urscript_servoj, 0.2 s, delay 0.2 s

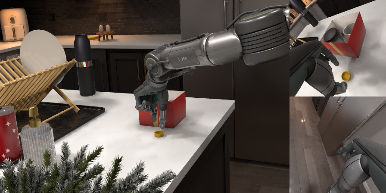R joints 31 50 98 46 -89 14, 687 -494 183, 0 0 -100, 100 0 0, 114, tips 18 -13 147, 25 124 148, 5 125 149, -15 125 145, -33 123 122. L joints -12 79 77 97 -42 -24, 466 790 55, 0 0 -100, -100 0 0, 33, tips 18 -21 148, 18 -90 150, 8 -52 88, -12 -48 79, -25 -47 71. Torso joints 832. Camera -638 1196 479, 91 -30 -28, -33 -94 -7
servoj([0.5447, 0.8690, 1.7063, 0.8015, -1.5447, 0.2525]) # right
rq_move(0) # right
set_thumb([0.018, -0.013, 0.147]) # right
set_index([0.025, 0.124, 0.148]) # right
set_middle([0.005, 0.125, 0.149]) # right
set_ring([-0.015, 0.125, 0.145]) # right
set_little([-0.033, 0.123, 0.122]) # right
servoj([-0.2060, 1.3729, 1.3454, 1.6881, -0.7255, -0.4258]) # left
rq_move(182) # left
set_thumb([0.018, -0.021, 0.148]) # left
set_index([0.018, -0.090, 0.150]) # left
set_middle([0.008, -0.052, 0.088]) # left
set_ring([-0.012, -0.048, 0.079]) # left
set_little([-0.025, -0.047, 0.071]) # left
set_torso([0.832])

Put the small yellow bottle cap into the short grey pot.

servoj([-0.1999, 1.3618, 1.3367, 1.6817, -0.7286, -0.4336]) # left
rq_move(188) # left
set_thumb([0.018, -0.024, 0.148]) # left
set_index([0.018, -0.087, 0.150]) # left
set_ring([-0.012, -0.048, 0.078]) # left
